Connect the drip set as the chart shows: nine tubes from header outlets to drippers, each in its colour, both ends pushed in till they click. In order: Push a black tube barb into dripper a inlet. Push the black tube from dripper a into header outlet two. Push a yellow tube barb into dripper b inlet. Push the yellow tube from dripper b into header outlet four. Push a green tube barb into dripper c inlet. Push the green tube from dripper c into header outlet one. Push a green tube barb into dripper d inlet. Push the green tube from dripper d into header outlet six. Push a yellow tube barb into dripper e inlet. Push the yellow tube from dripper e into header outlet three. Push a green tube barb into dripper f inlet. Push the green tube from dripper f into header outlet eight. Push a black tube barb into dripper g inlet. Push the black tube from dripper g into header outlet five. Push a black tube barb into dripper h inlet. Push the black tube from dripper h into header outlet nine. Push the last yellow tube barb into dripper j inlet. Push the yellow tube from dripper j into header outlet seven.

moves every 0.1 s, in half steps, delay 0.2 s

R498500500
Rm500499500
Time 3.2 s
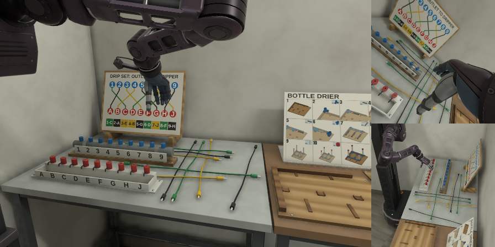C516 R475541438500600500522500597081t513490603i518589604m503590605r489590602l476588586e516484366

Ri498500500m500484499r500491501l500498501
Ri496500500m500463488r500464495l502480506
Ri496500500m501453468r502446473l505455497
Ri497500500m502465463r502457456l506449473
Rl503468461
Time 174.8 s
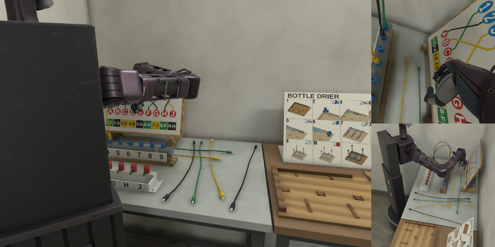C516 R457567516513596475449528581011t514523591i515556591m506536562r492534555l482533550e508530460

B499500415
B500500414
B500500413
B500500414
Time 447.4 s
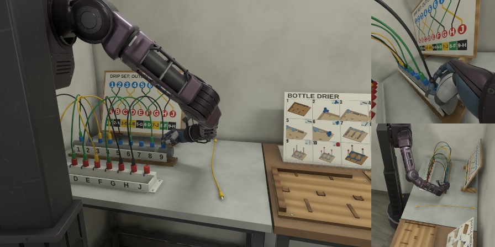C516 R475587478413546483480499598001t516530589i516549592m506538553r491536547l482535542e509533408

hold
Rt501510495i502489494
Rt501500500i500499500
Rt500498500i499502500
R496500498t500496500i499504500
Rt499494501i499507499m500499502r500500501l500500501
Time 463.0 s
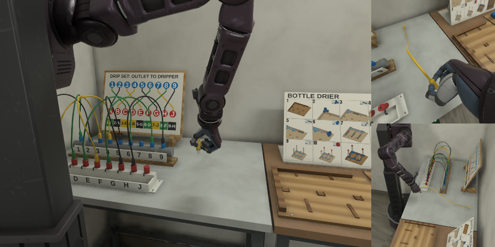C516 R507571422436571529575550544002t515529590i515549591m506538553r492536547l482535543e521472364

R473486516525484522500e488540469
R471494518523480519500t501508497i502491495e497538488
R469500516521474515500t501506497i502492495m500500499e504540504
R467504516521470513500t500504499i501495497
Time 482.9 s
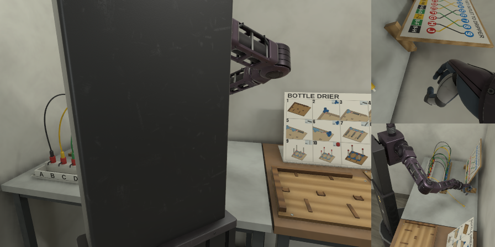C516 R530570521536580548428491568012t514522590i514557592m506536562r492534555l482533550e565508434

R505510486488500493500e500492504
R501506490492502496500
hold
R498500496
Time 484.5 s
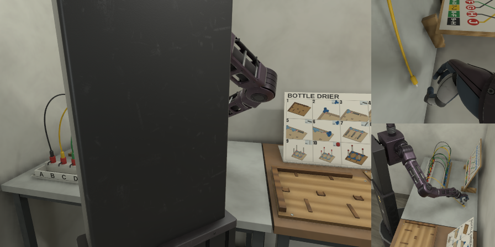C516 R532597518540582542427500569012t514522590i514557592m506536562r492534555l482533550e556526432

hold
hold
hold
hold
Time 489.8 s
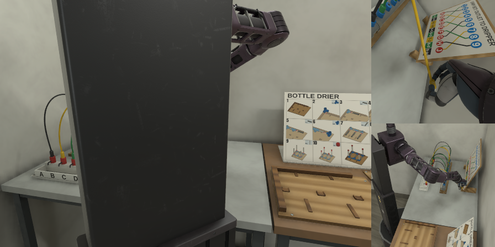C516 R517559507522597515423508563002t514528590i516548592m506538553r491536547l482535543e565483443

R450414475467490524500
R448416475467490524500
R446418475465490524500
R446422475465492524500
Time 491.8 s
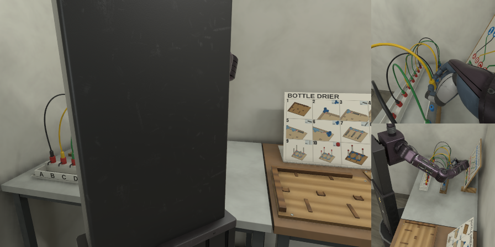C516 R455557489472564428407501537003t515528590i515549592m506538553r491536546l481535542e531516463

R487590477500500502500t501513494i502488493
R491576477
R493562476i500488492e485524489
R495542482t502511494i500489493
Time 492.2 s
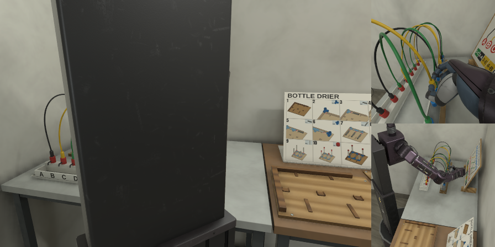C516 R453573485471563428407500537002t514528590i517548592m506538553r491536546l481535542e525526460

R498524492t502510495i500490494
R500514498t502506497i499494496
R500508498t502505498i499494497
Ri501495498
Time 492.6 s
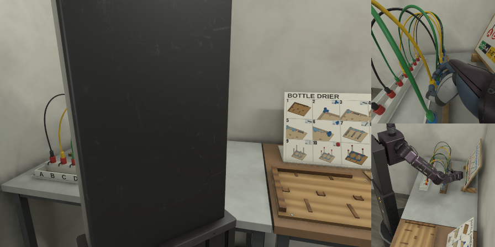C516 R453580483471563428407500537003t515528590i515548592m506538553r491536546l481535542e523529459

hold
hold
hold
hold
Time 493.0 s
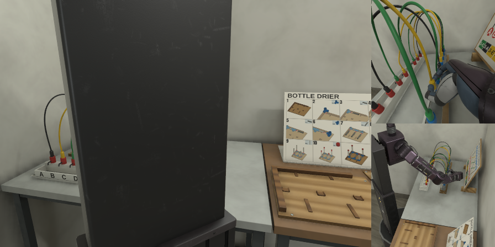C516 R453581483471563428407500537003t516528590i515549592m506538553r491536546l481535542e523529458

hold
R500506500494494508500
R500510500491490515500
R498514500493492512500t500506497i501494496
R498514498t500508497i501493496
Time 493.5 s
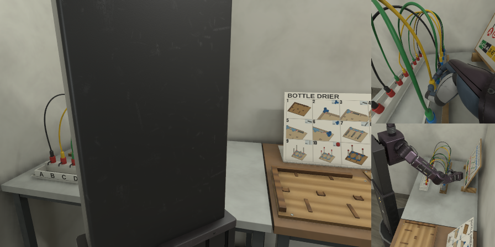C516 R453582483471559425406496533003t516528590i515549592m506538553r491536546l481535542e519530459

R500514496t500505498i501495497
R500512496
R500510498
R502510498t500507497i501493497
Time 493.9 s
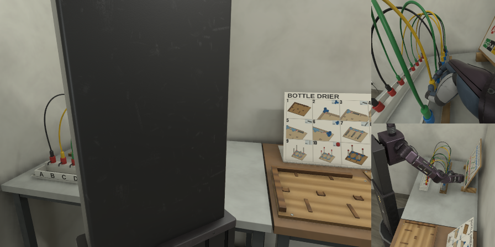C516 R453584483470557424406494532003t516528590i515548591m506538553r491536546l481535542e515532459

Rt500508496i502492496
R502506496t500510496i502491496
R500506496t500511495i502489494
Rt499512494i501488493
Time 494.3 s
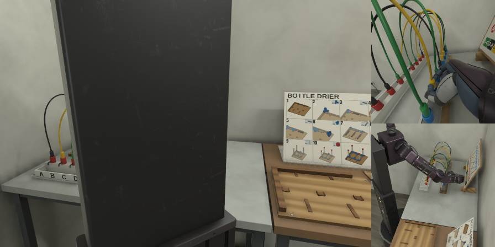C516 R453585483470557424406494532003t517528590i516549591m506538553r491536546l481535542e514532459

hold
hold
hold
hold
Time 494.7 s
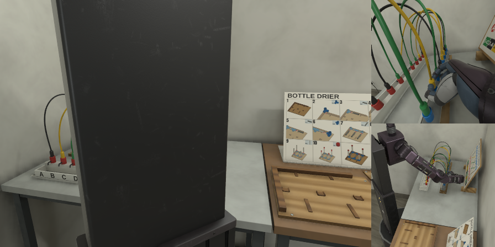C516 R453585483470558424406494532003t517528590i518548591m506538553r491536546l481535542e514532459

hold
R500504496t500518490i501483488l500500501
R502506496t501519489i502482487
R504508496t501520488i502481486
R504512496
R504514498
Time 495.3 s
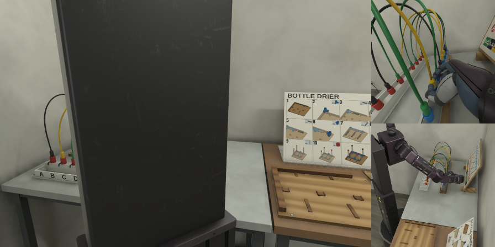C516 R453585483470558424406494532003t516528590i516549591m506538553r491536547l481535543e514532458

R504516498i504480486
R504518498l501500500
R502518496
R502518496
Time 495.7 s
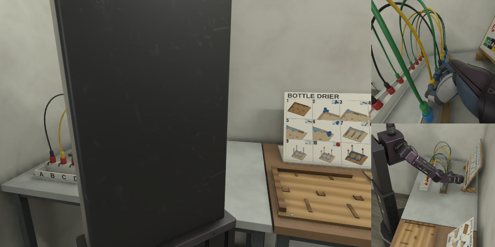C516 R453586483470557424406493532002t517528590i516549591m506538553r491536547l481535543e512533459

R502512498
hold
hold
hold
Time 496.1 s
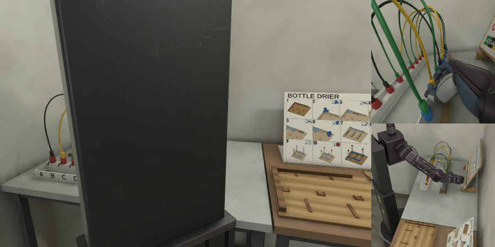C516 R453587483470558424406493532002t518529590i516549592m506538553r491536547l482535543e511533459

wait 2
R500504498
R498498500
hold
R498498498
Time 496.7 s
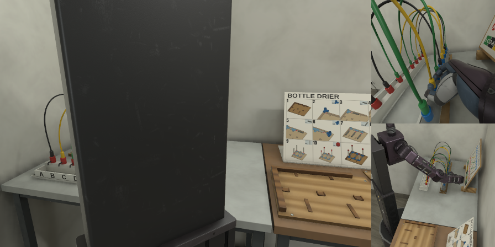C516 R453587483471558424405494532002t517528590i515548592m506538553r491536547l482535543e512533458

hold
Rt500519488i504482486
Rt500513493i503487492
Rt500505498i501495498
Rt500499500i500501500
Rt500497500i500503500
R498500498t500495500i499505500
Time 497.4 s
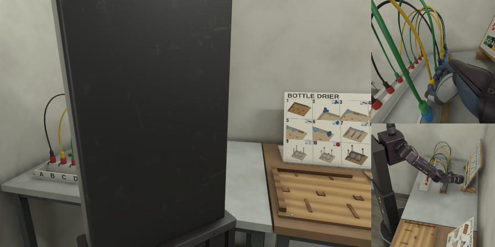C516 R453587483470558424406494532003t517528590i515549592m506538553r491536547l482535543e512533458

Rt499493501i499508499m500499504r500499503l500499501
Rt498495500i499506499m500499506l500498505
Rt498499500i500503500m500499506r500498506l500499503
Rm500500505r500499503
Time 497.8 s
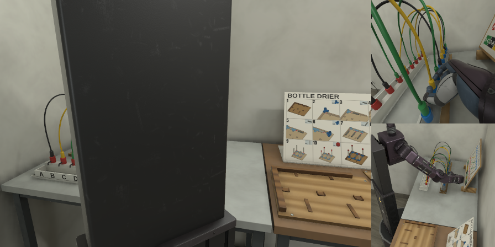C516 R452587483471558424405494532013t516521591i514557591m506536557r491535549l482533546e512533458

Rm500500504r500498503l501500501
Rt499501500r500499503
hold
Rl500500501
R500496500r500501501l500500501
R505480510l500500501
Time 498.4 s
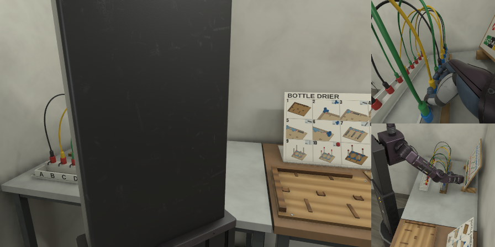C516 R452587483471558424405494532012t514522591i515557592m506536562r492533555l482533547e512533458

R507460520l500500501
R511444523l500500501
R515436521502500498500l500500501
R529432522504504494500e553460513
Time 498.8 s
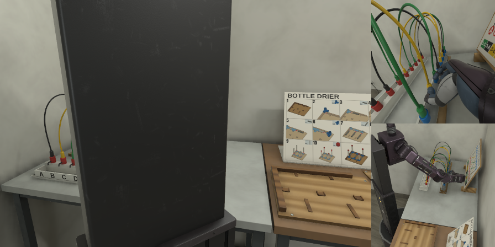C516 R454580487471558424405494532011t514523591i515557592m506536562r492534555l482533549e515530460

R546434527505508490500
R566442534509512485500
R579450539511514483500l501500501
R587454539513516481500
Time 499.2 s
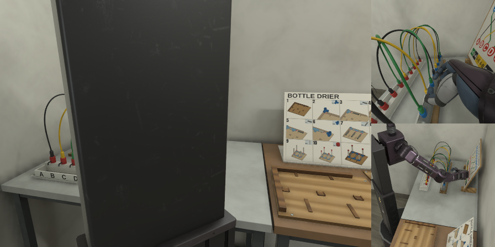C516 R466566494471564429408501538011t514523591i515557592m506536562r492534555l482533549e527521462

R588460531513516479500
R589468507515518477500
R587478481515518475500
R585488455514520473500
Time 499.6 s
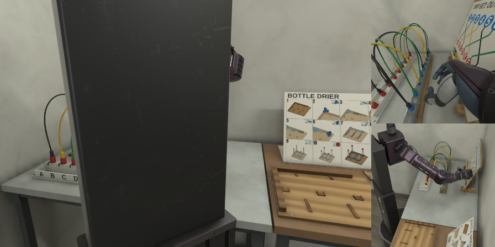C516 R482560500473574438413509548011t514523591i515557592m506536562r492534555l483533550e542511459

R584496439516520473500
R582500429516520473500
R574500429515518475500
R545498453509512483500
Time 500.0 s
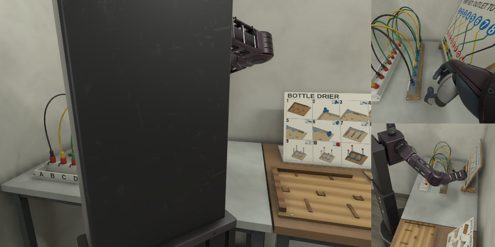C516 R500559489481585451424518562011t514523591i515557592m506536562r492534555l483533550e561493446

R515498483
hold
hold
R498500500
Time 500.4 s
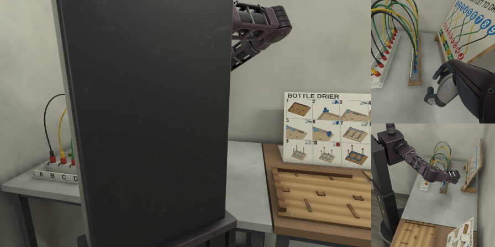C516 R506559484485588456429521567011t514523591i515557592m506536562r492534555l483533550e565483442

hold
Rt499490500i498511499
Rt499486503i498515502
Rt499488502
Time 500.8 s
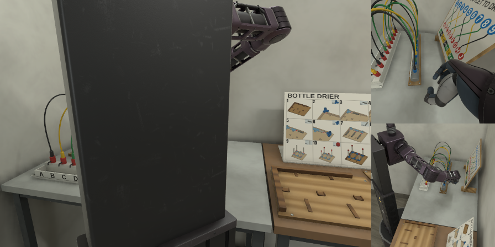C516 R506559484484588455429521567015t514521591i514559592m506536562r492534555l483533550e565483442

Rt499492502
hold
hold
hold
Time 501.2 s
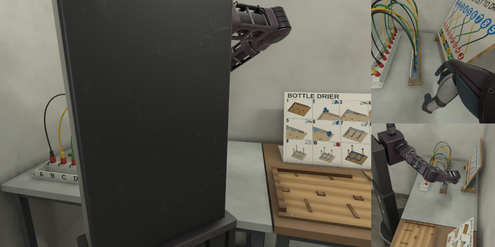C516 R506559484484588455429521567034t513507594i513572594m506536562r492534555l483533550e565483442

hold
hold
hold
hold
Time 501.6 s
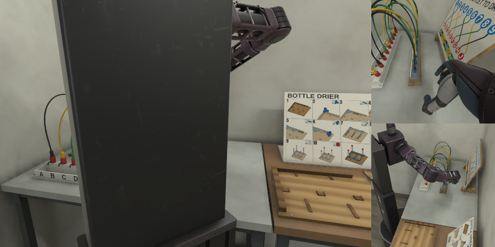C516 R506559484484588455429521567035t512507594i513572594m506536562r492534555l483533550e565483442

hold
hold
hold
hold
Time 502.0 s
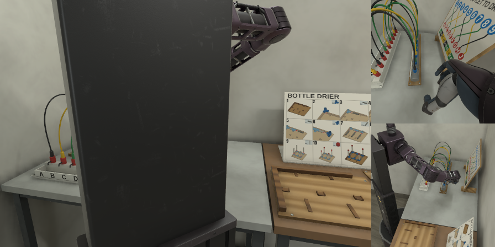C516 R506559484484588455429521567035t512507594i513572594m506536562r492534555l483533550e565483442

done
